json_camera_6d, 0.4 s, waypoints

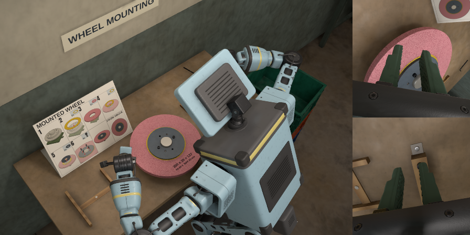R 250 -165 2146, -7 59 80, -65 -63 41, 22. L -218 175 1757, -7 -1 100, 9 -100 0, 25. Base. Camera 1733, 6 -58 -81
{"right": {"position": [0.250, -0.165, 2.146], "rotation": [-0.753, 0.500, -0.428, -0.655, -0.634, 0.411], "gripper": 0.022}, "left": {"position": [-0.218, 0.175, 1.757], "rotation": [-0.994, -0.085, -0.071, 0.086, -0.996, -0.003], "gripper": 0.025}, "base": [0.000, 0.000, 0.000]}

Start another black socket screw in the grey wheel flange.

{"right": {"position": [0.284, -0.183, 2.199], "rotation": [-0.755, 0.503, -0.421, -0.653, -0.635, 0.412], "gripper": 0.022}, "left": {"position": [-0.218, 0.175, 1.757], "rotation": [-0.994, -0.085, -0.071, 0.085, -0.996, -0.002], "gripper": 0.025}, "base": [0.000, 0.000, 0.001]}
